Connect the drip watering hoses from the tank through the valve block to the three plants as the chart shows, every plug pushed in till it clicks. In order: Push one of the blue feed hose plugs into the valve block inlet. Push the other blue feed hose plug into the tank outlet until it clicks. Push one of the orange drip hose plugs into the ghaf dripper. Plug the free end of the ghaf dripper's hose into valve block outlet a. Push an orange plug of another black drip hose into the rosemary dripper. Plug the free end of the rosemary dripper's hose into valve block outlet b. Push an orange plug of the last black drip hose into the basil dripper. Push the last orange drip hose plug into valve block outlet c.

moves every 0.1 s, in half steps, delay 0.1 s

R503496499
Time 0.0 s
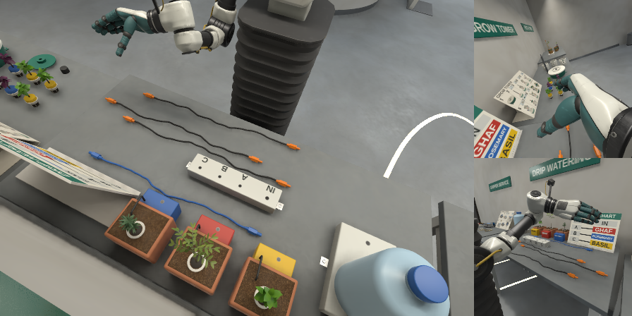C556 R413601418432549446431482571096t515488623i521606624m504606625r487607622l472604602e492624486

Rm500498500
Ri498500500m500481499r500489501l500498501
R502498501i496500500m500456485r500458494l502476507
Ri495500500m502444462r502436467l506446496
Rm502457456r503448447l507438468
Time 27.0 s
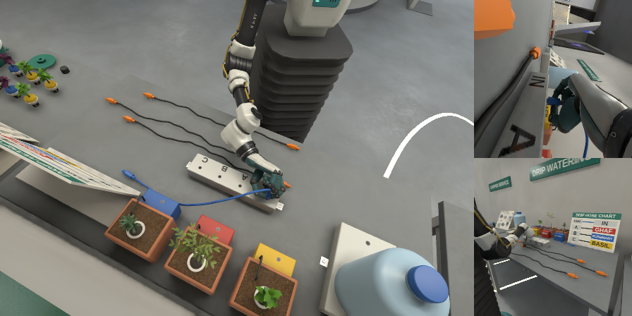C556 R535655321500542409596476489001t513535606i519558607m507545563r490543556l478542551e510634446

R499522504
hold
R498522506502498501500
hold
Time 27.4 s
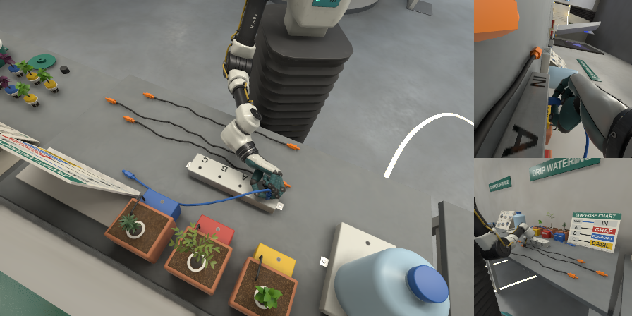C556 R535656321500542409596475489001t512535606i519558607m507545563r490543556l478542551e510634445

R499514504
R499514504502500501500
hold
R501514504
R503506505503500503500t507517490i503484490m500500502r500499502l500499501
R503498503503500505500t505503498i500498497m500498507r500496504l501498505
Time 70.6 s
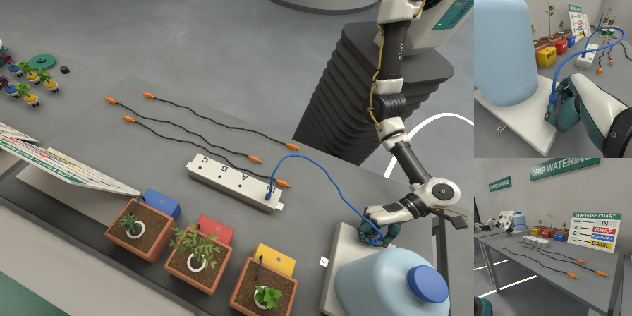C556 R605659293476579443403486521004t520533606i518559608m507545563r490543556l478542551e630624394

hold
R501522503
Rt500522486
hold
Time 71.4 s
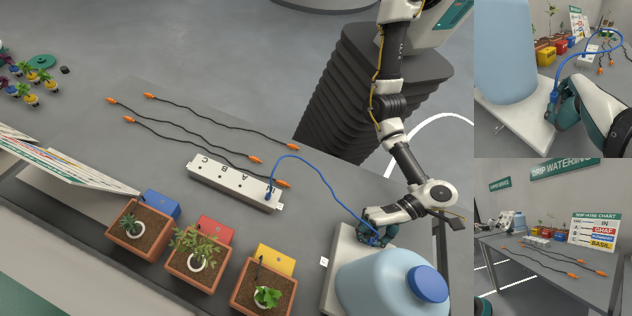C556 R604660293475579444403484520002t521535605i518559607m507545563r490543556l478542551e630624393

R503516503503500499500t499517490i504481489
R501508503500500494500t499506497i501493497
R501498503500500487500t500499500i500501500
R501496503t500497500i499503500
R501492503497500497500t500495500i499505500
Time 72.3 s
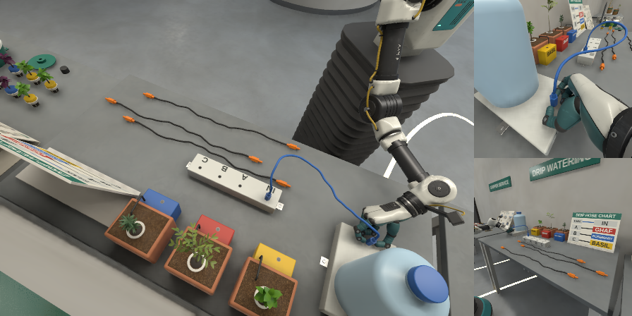C556 R605658293482576438402493520016t520525606i517568607m507544567r490542559l478540553e628626397

R500478500473498498500t499501500i500499500m499500505r500500504l500500503
R500484500482500498500r500500502l500500502
R502488501490500499500t499500500m500500502r500500502
Rr500500502
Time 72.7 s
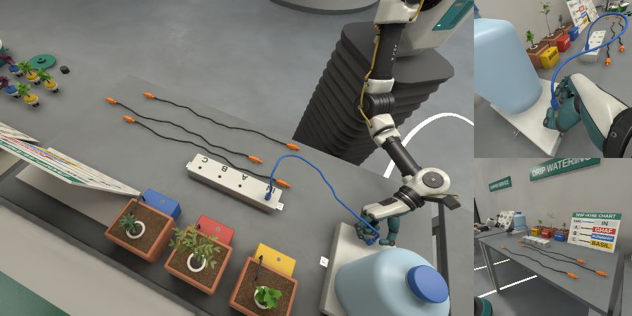C556 R605654292484565426402499520016t518525606i517569607m506544573r490541563l478540557e627629401

Rl500500501
Rr500499501
Rr500499501
Rl501500501
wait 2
R499494502t500505500i500495500
R499490504
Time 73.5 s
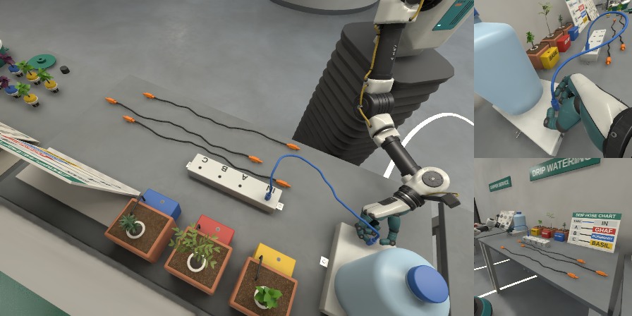C556 R605653292484563424402500520016t517525606i517568608m506544574r490540566l479539560e626629402

R499490504i501495500
Ri501495500
Rt500501500i500495500
Rt500497500i500495500
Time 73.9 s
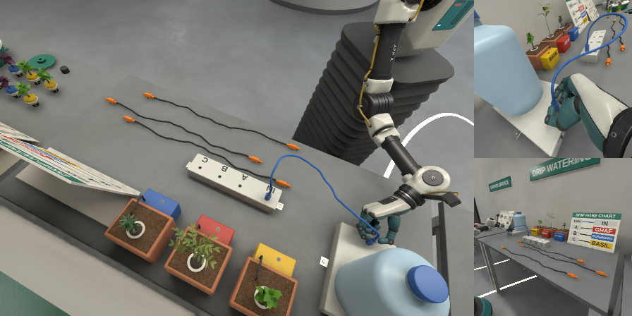C556 R604653292484563424402500520008t517530606i518562608m506544574r490540566l479539560e626629402

Rt500496500i500495500
Ri501495500
Rt500503500i500498499
Rt501512496i502492494m500500498r500501498l500500498
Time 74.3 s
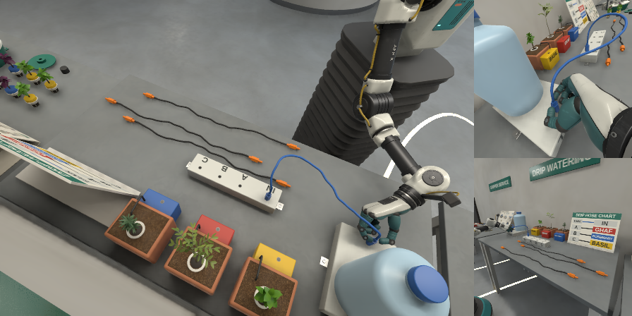C556 R604653292484563424402500520008t517527606i519557608m506544574r490540566l479539560e626629402

Rt502520491i503485489m500500497r500500497
Rt503524486i505480484m500500497r500500497l500500497
Rm500500497r500500497
Rt503525485i505476482m500500497r500500497l501501498
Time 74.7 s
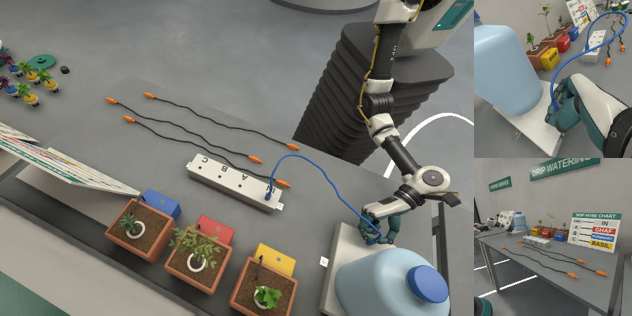C556 R604653292484563424402500520004t518532607i519558608m506544571r490540563l479540557e626629402

R501500503t503525484m500500497r500500497l501501498
R501504503499500502500t502525482m500500497r500500497l501501498
R503510503m500500497r500500497l500500498
R504514501501500503500
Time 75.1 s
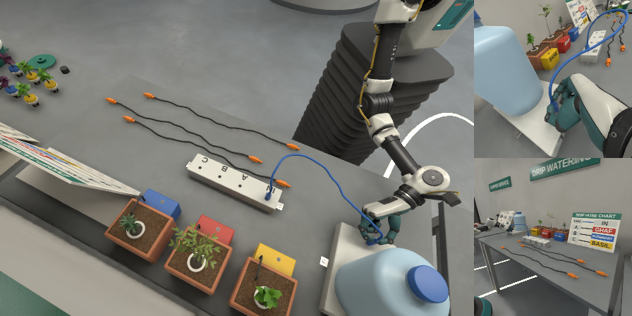C556 R604652292484562424402499520004t519532608i519557608m506544568r490540560l479541554e626629402

R504520501i505477483m500500497r500501497l500500498
R504522501503500503500
R503524503
R503526503t500525481i505477484m500501498r499501499l500501499
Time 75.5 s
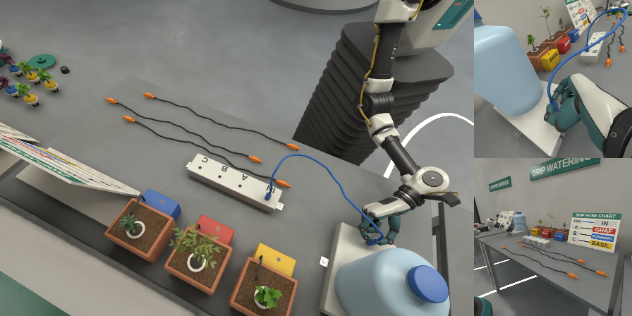C556 R604653292483562423402497520003t521532608i519557607m506544564r491541557l479541552e626629402

R503526503
R504526501
R502524501504500501500t499525481r500502499
hold
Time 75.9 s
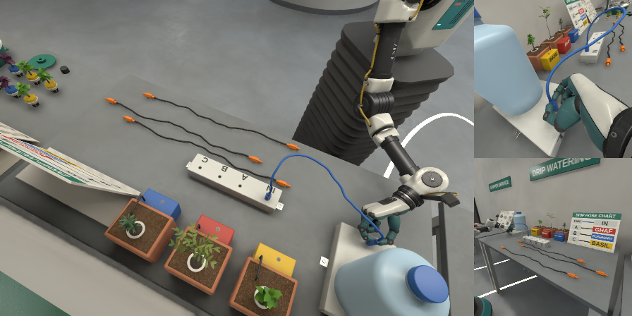C556 R604654292482562423402497520004t523532608i519557607m506545563r490542556l478542552e626629402

hold
R504524501
hold
R506522502
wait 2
R503522503
hold
R501524503
hold
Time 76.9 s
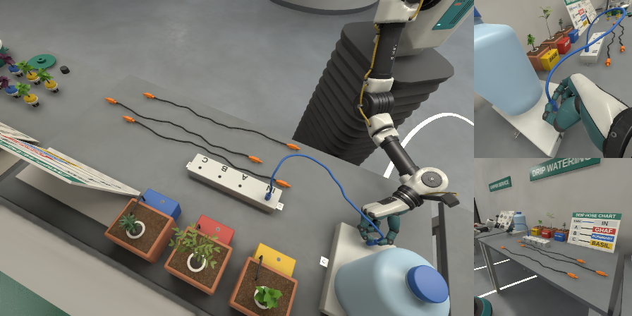C556 R604654293482562423402497520003t524532608i519557607m506545563r490543556l478542551e626629402

hold
R501524504
hold
R501524504
hold
R501524504
hold
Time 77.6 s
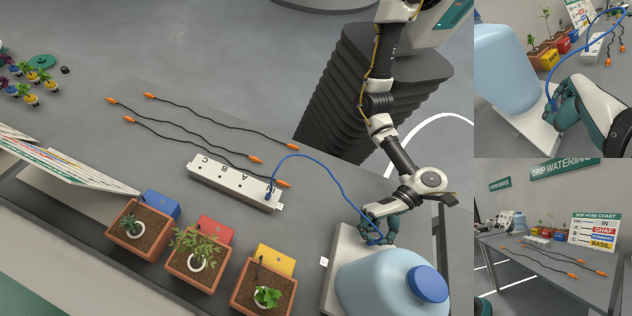C556 R604654293482562423402497520003t525532608i519557607m506545563r490543556l478542551e626629402

hold
hold
R499524504
R499526504
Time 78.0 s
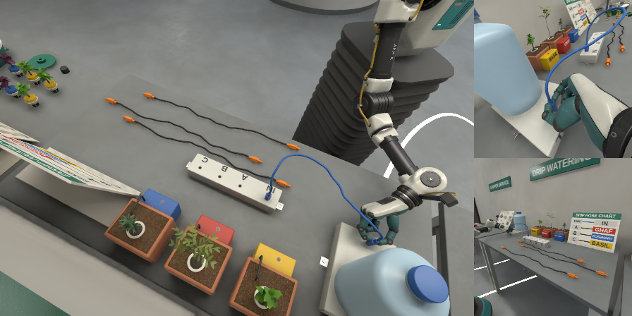C556 R604654293482562423402497520003t526532608i519557607m506545563r490543556l478542551e626629402

hold
R499528504
hold
hold
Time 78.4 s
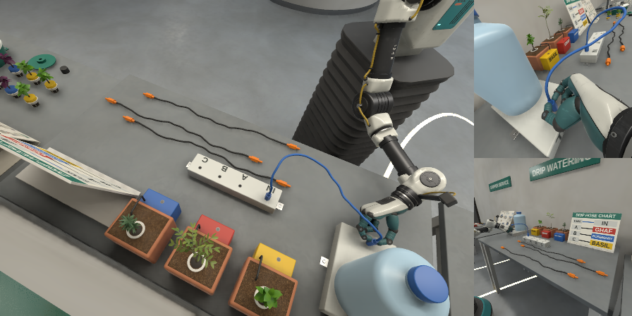C556 R604654293482562423402497520003t526532608i519556607m506545563r490543556l478542551e626630402

hold
Rt496528479i506476482l500500499
R499528504t496528478i506475481
R499530504
hold
R501530504
hold
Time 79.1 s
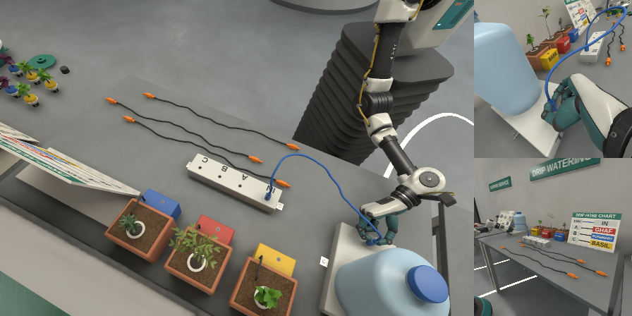C556 R604655293482561423402497520003t527532608i519556607m506545563r490543556l478542551e626630402

hold
hold
hold
hold
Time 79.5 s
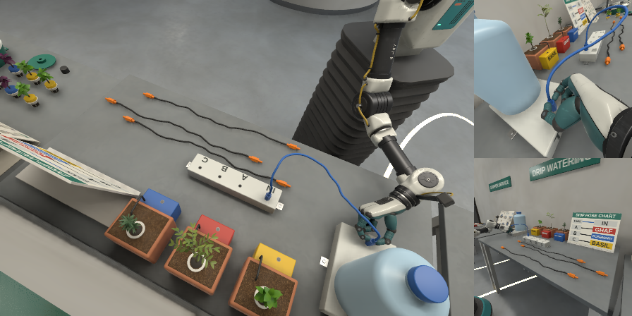C556 R604656293482562423402497520003t527532608i519557607m506545563r490543556l478542551e626630403

R500508500503500497500t497521487i504482489
R500498500502500494500t499505498i501495498
R500494500t500498500i500501500
R502492501t501496500i500504500
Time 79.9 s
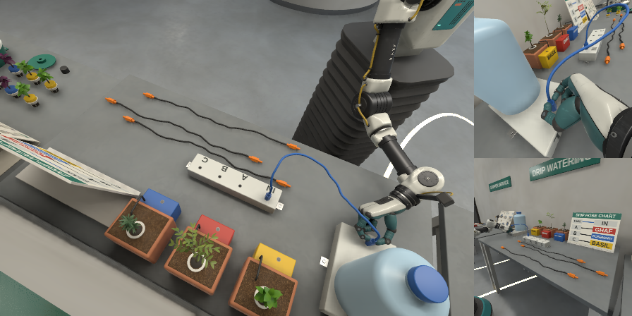C556 R604656294484563424402499520003t527532608i519556607m506545563r490543556l478542551e626630403

R503488505t500494500i499508500m500500501r500499501l500500501
R506484515t494491499i498511500m500499505r500498504l500499503
R508478528t492495499i499509501m500498507l501497504
R507472536t492499499i499505501m500498508r500498506l500499504
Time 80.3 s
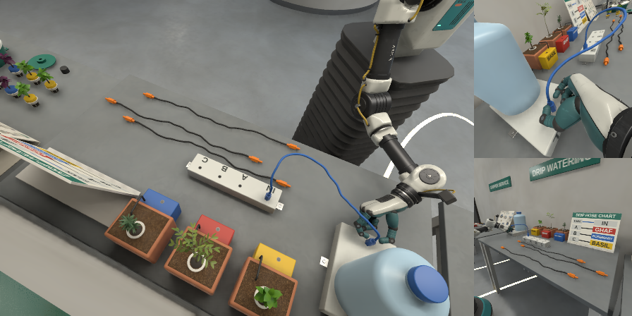C556 R604654294484563424402499520013t526526608i518563607m506544564r490542557l478541552e626630404

R508462540m500500506r500500504l501499502
R506458544501500503500t497502499m500501504r500500504l500500502
R495476547510494508500m500501503r500500503
R478500547520486515500l500500502
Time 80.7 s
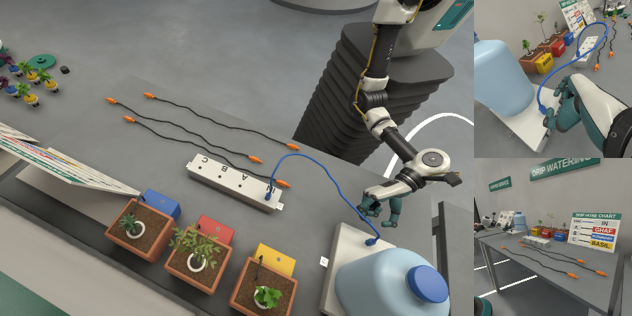C556 R605647304484564425402498519016t518525606i517568608m506543573r490541563l478539556e627633411

R463516555529478522500r500500502
R456520563533476528500r500500502l501500502
R455520567537474529500
R455520567537474529500l500500502
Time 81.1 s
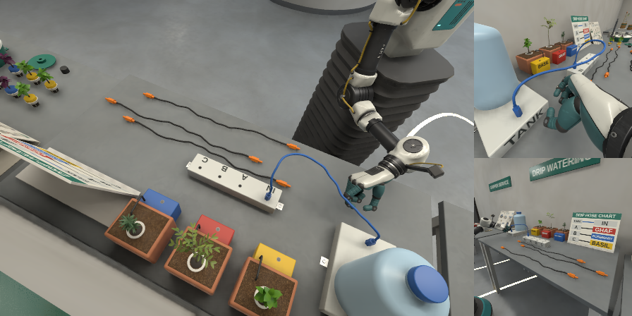C556 R598650314483574435402482504015t517525606i517568608m506543574r490541565l478539558e620637422

R456520563537474529500l500500501
R456520561537474529500l500500501
R458518558537474529500
R457516553535474528500
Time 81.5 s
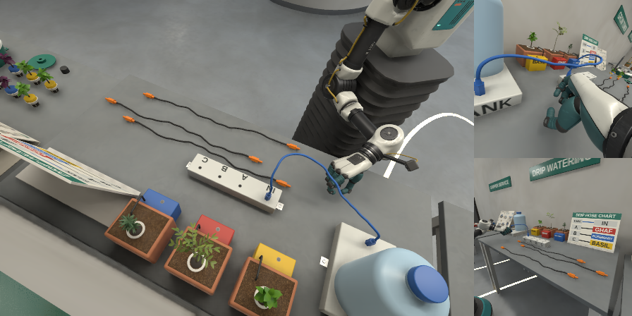C556 R587656330476586456411462474015t517525606i517568608m506543574r490541566l478539559e608638434

R459514548537474527500
R458510543537474527500
R461508536535472528500
R463506530535470528500
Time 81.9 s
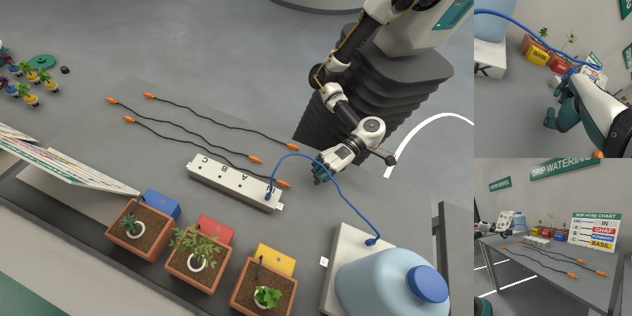C556 R577659340465590473427456447015t517525606i517568608m506543574r490541566l479539559e596635443

R465504524535470528500
R466502520534470526500
R465500516534470526500
R467498512533470528500
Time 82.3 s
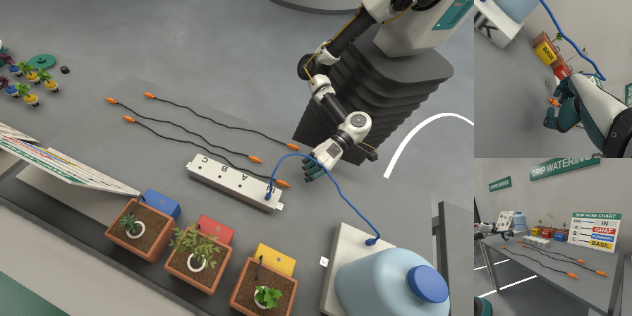C556 R570660345453587485448459425015t517525606i517568608m506543574r490541566l479539559e584631449

R468496508533470528500
R466494506534470526500
R467494504535470526500
R469496504534470526500
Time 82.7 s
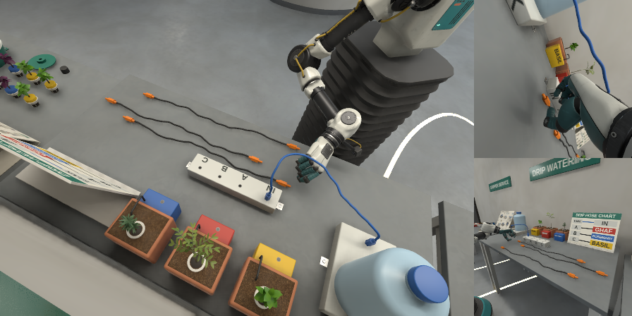C556 R561660348439579493474472408015t517525606i517568608m506543574r490541566l479539559e572624450

R472498503534470526500
R473498498532470525500
R470502488525478521500
R470508477513488511500
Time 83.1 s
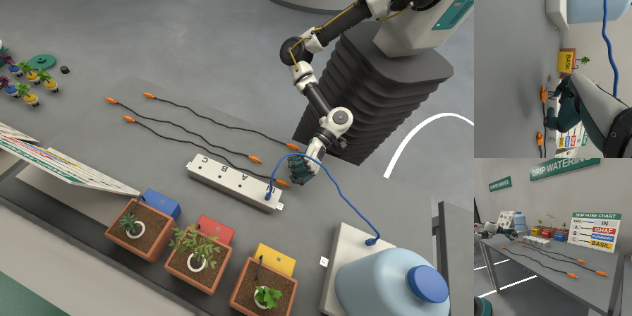C556 R553659348424565496502496400015t517525606i517568608m506543574r490541566l479539559e563617448

R475510473507494504500
R485508474
R495504484
hold
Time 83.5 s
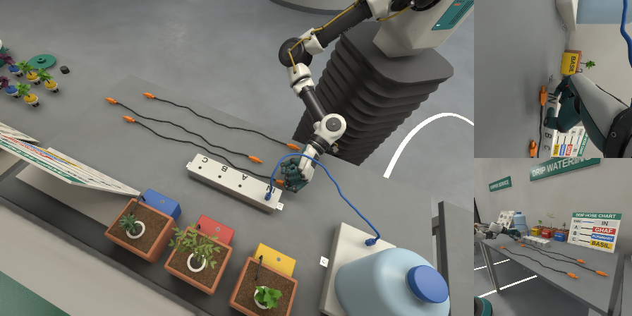C556 R548662343422563496505501400015t517525606i517568608m506543574r490541566l479539559e561616444

hold
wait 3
R503498499
R503498497
hold
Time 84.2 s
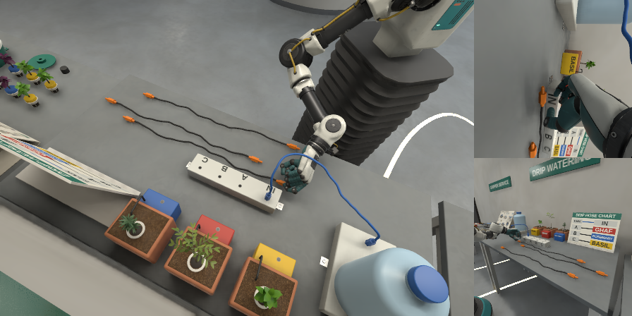C556 R548662342422563496505500400015t517525606i517568608m506543574r490541566l479539559e562617444

R503498499
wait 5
R502510501
R500522500
R501526498
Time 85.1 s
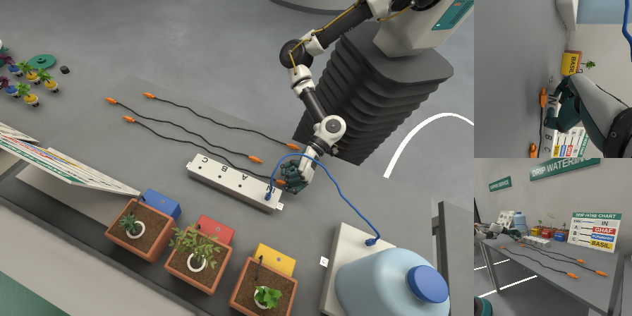C556 R548663342422563496505500400015t517525606i517568608m506543574r490541566l479539559e563618444

R502520501
R503514509
R504508518
R505504529500498500500
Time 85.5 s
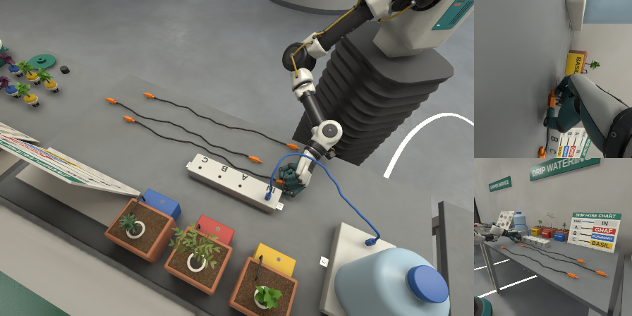C556 R548668343422563496505500400015t517525606i517568608m506543574r490541566l479539559e566620445

R507500536499496497500
R506498540
R506496540501498498500
R506494538
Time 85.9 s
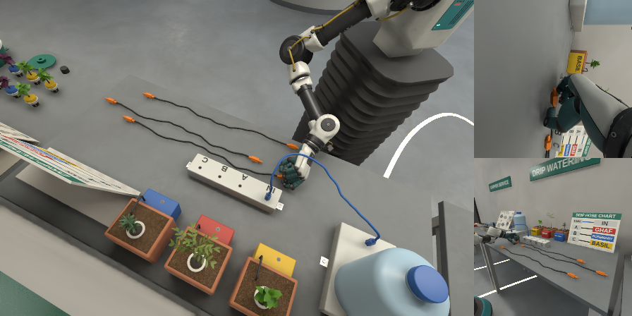C556 R549669350423564494507500400015t517525606i517568608m506543574r490541566l479539559e562616451

R508490534501500498500
R512470527499504496500
R518450516500508494500
R518450508502510494500
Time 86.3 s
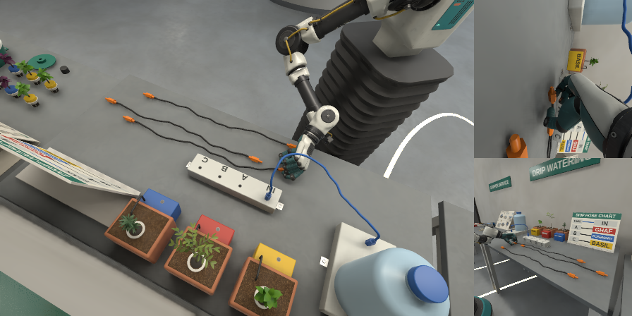C556 R550666357425565494507500400015t517525606i517568608m506543574r490541566l479539559e557610455

R513464504502508494500
R508480503
hold
hold
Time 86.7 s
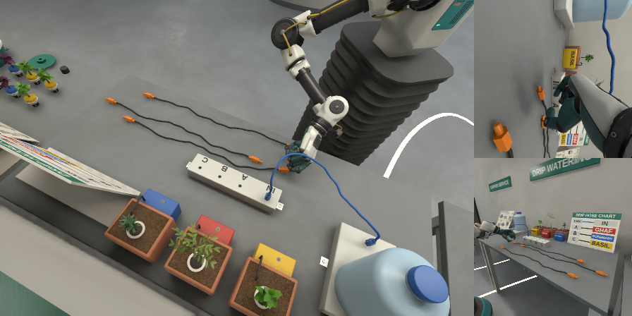C556 R553659359427568498502500400015t517525606i517568608m506543574r490541566l479539559e552604453

hold
hold
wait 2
B500498498
B499492491
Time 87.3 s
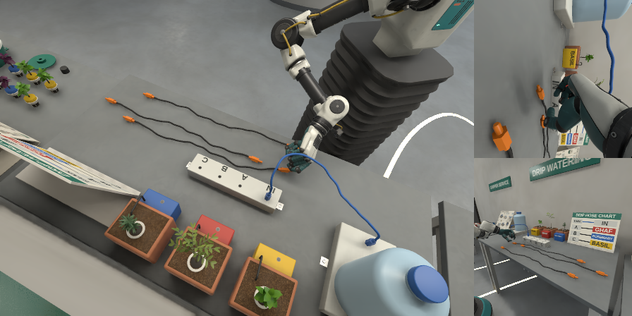C556 R553659359427568499502500400015t517525606i517568608m506543574r490541566l479539559e552604453

B498484482
B497476472
B496469464
B495462457
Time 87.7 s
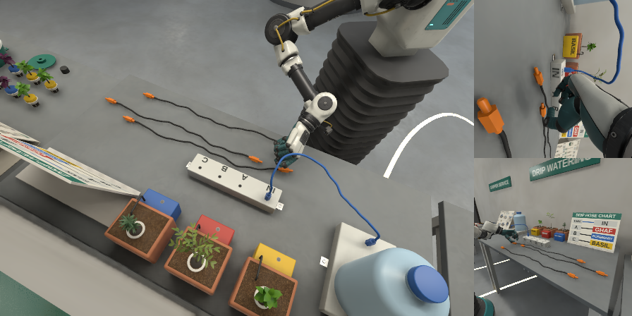C556 R540659365427568503496500400015t517525606i517568608m506543574r490541566l479539559e546604457

B495458453
B494457451
B494457451
B494459453
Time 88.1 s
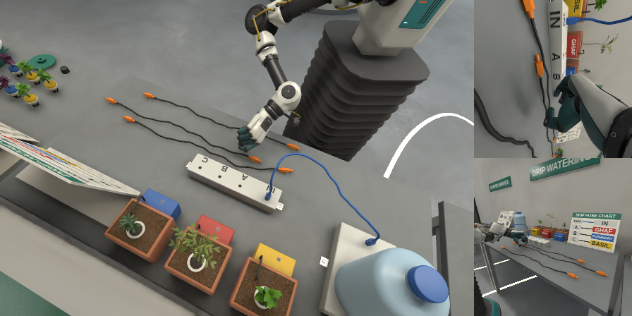C556 R510659380428569513482500402015t517525606i517568608m506543574r490541566l479539559e530604470

B495462457
B496468463
B497475471
B497482479
